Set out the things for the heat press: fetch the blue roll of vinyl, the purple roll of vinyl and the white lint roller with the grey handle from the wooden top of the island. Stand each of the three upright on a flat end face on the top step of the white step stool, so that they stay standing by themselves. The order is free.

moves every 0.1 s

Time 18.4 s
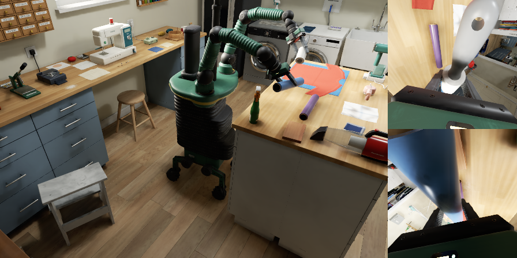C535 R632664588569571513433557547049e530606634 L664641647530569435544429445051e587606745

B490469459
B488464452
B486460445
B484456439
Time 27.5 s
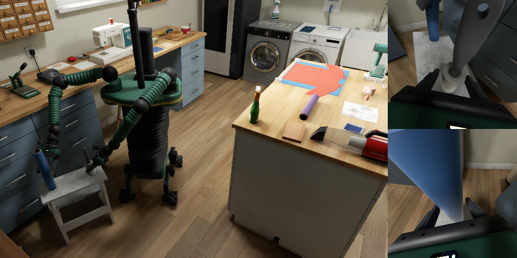C535 R275787541487571431402499517076e284684645 L324808578427568494492500600076e421700596

R506466527 L528463504
R507460532e495467532 L536459504
R506457531500501498500e498464533 L541461505
R504454526499503496500e503458526 L544466506
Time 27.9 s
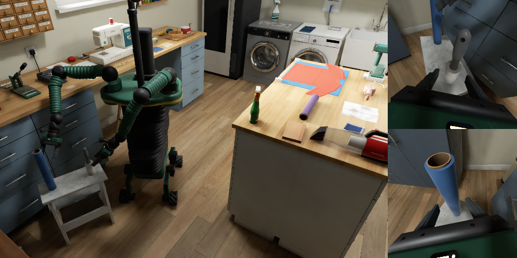C535 R277772553487571431402500518076e282670658 L338793579427568493491501600076e426678591

R500452519499506493500e507456519 L547472508501501499500
R497452511498509490500e510458513 L551479509
R494454504497511488500 L554483509501500499500
R492457499497512487500 L554486510500500499500
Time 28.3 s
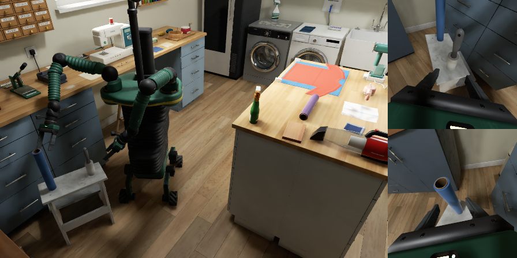C535 R275753558487571430406513530076e286653664 L359784582428569493491500600076e437664588

R492459496497512487500 L554487510500501499500
R491461495497512487500 L554487510501501499500
R491462496497512486500 L555488510501501499500
R492462496497512486500 L555488510e532482502
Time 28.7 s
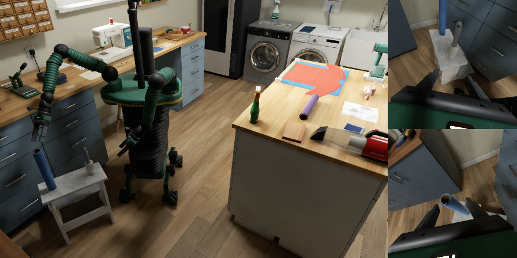C535 R271737556489570430417532545076e294638662 L381779586429570494491500600076e451655588

R493462495497512487500 L555488510500500499500
R493462495497513487500 L555489510
R493462496498513487500 L555489510501501498500
R493461496498512487500 L555489510
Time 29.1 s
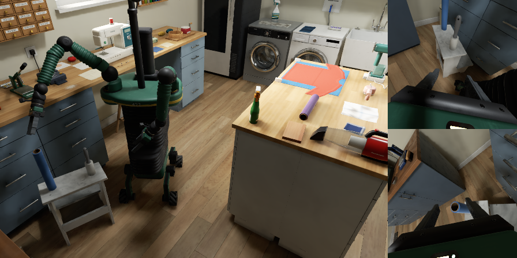C535 R268722554490570429435549558076e305624655 L404774590431572494491500600076e464648591

R494461495497512487500 L555490510
R494462496497512487500 L554490510500500499500
R494463496498512487500 L554489509500500498500
R494463496498512486500 L555490509
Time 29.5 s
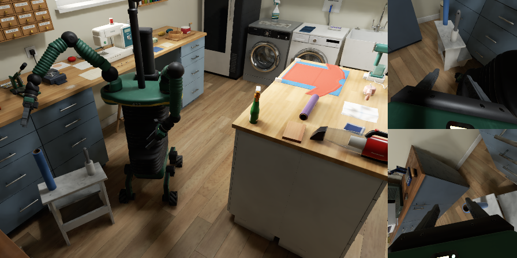C535 R265706552491570429456561566076e316617650 L427770594432573494491501600076e476642596

R494463496498513486500 L555490510501500499500
R494463496497513487500 L555490510501500499500
R495464496497512488500 L552491509501501499500
R496468497498510489500 L548492508500501499500
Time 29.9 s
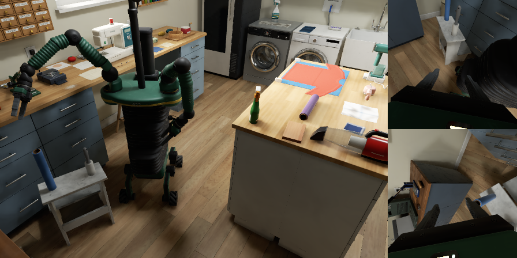C535 R263692550492569428482570569076e321614648 L449766598433574494491500600076e484638601

R497476498499507492500 L535494506
R499488499499504496500 L517497503
L504499501501500499500
hold
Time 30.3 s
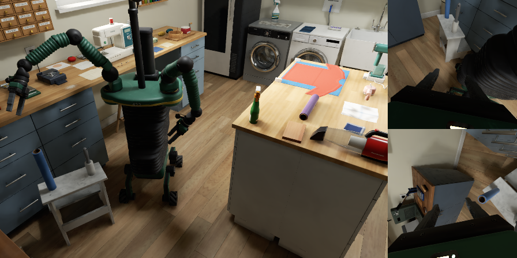C535 R262686549492569428492571570076e323613647 L458765600434575494491500600076e487638603

hold
hold
L501499501
L501499500
R500499501 L501500500
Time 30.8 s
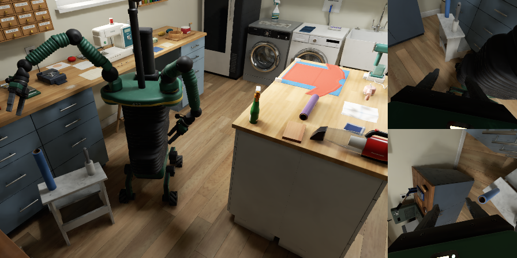C535 R262686549492569428492572569076e323613647 L458765600434575495491500600076e487637603

L500500500
hold
hold
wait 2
B501501504
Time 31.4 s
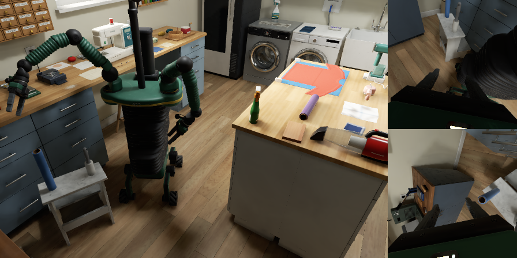C535 R262686549492569428492572569076e323613647 L458765599434575495491500600076e487638603

B503504511
B504506517
B505509522
B507511528
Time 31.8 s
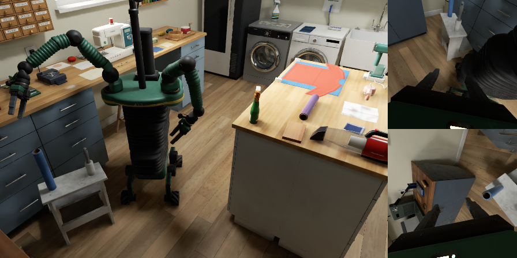C535 R270686540496569428488572569076e327613641 L464765600435575492487500599076e493638605

R502497502500500500500 B509513534
R502498501 B510514539
B510517544
R501498501 B511519548
